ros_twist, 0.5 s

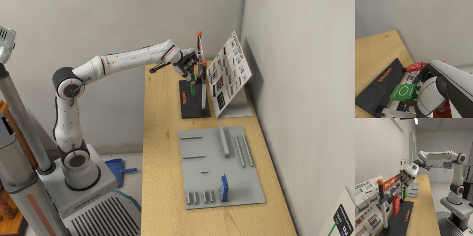R 701 -25 208, 41 -27 -87, 56 83 1, 33, tips 21 29 176, 21 102 178, 9 64 89, -14 61 80, -31 59 72. Base. Camera -112 -1056 1168, 42 60 -68, 80 -60 -3

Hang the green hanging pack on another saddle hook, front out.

twist: {linear: {x: 0.005, y: -0.003, z: -0.006}, angular: {x: 0.00, y: 0.00, z: 0.00}}
gripper: {position: 0.018}
thumb: {thumb_x: 0.000, thumb_y: 0.000, thumb_z: 0.000}
index: {index_x: 0.000, index_y: 0.000, index_z: 0.000}
middle: {middle_x: 0.000, middle_y: 0.000, middle_z: 0.000}
ring: {ring_x: 0.000, ring_y: 0.000, ring_z: 0.000}
little: {little_x: 0.000, little_y: 0.000, little_z: 0.000}
cmd_vel: {linear: {x: 0.000, y: 0.000}, angular: {z: 0.000}}
